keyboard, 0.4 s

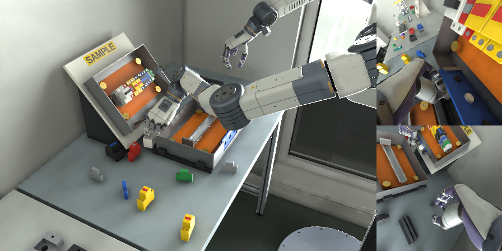R 183 658 1320, 1 100 0, -100 1 -8, 26, tips 15 26 124, 24 67 125, 7 67 125, -10 40 66, -22 39 59. L -126 769 1031, -27 96 13, 52 3 86, 13, tips 15 -27 124, 16 -67 125, 6 -45 63, -10 -42 56, -22 -42 51. Base. Camera 837, 0 59 81, 100 0 0

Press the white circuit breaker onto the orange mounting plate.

R> x1 L> a4 r20 s31 q12 x13
